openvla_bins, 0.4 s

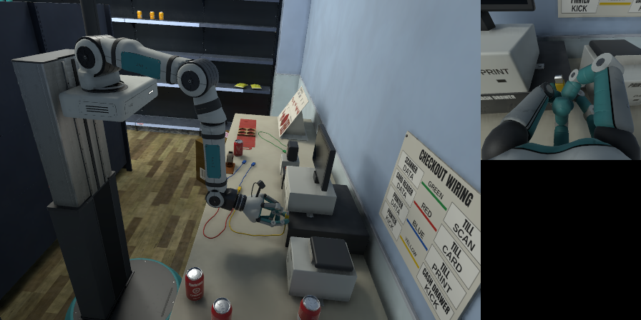R 157 199 1028, 96 30 0, -29 95 -13, 24, tips 0 20 117, 19 -10 106, 9 13 149, 15 -19 83, -14 -4 149. Base. Camera 760, 5 -88 -46

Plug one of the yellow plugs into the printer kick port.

132 129 128 128 128 128 37 128 128 128 128 128 128 128 128 128 128 128 128 128 128 128 128 128 128
